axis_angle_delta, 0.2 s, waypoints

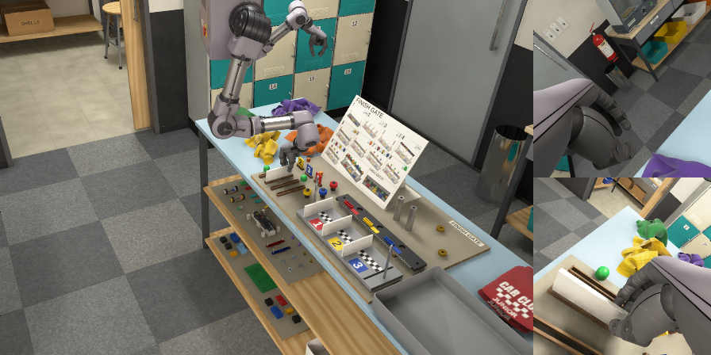R 205 -188 64, 0 0 -100, -26 97 0, 15, tips 15 32 124, 22 62 125, 5 62 125, -11 41 66, -27 38 59. L 479 329 325, 0 0 -100, -100 0 0, 17, tips 15 -31 124, 22 -62 126, 5 -63 125, -11 -40 66, -27 -38 59. Base. Camera -346 -1838 1203, 23 79 -57, 97 -24 4

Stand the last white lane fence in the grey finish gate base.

right gripper: 0.6; thumb: 0.0 0.4 0.0; index: -0.1 -0.5 0.0; middle: 0.0 -0.4 0.0; ring: 0.0 0.0 0.0; little: 0.0 0.0 0.0
left gripper: 1.7; thumb: 0.0 0.0 0.0; index: 0.0 0.0 0.0; middle: 0.0 0.0 0.0; ring: 0.0 0.0 -0.1; little: 0.0 0.0 0.0
